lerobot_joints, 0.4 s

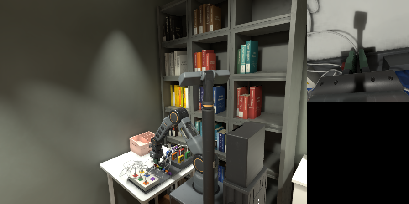R joints 2 32 109 0 32 -2, 518 -19 32, 11 0 -99, -1 -100 0, 11. Torso joints 400. Base. Camera -460 832 762, 74 -65 -18, -67 -74 -6
{"j1.pos": 2.4, "j2.pos": 32.3, "j3.pos": 108.9, "j4.pos": 0.1, "j5.pos": 32.2, "j6.pos": -1.9, "grip.pos": 12, "t1.pos": 399.9, "forward.pos": 0.0, "left.pos": 0.0, "turn_left.pos": 0.0}

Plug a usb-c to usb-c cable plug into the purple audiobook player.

{"j1.pos": 2.4, "j2.pos": 34.6, "j3.pos": 105.0, "j4.pos": -0.1, "j5.pos": 40.4, "j6.pos": -1.7, "grip.pos": 10, "t1.pos": 399.9, "forward.pos": 0.0, "left.pos": 0.0, "turn_left.pos": 0.0}
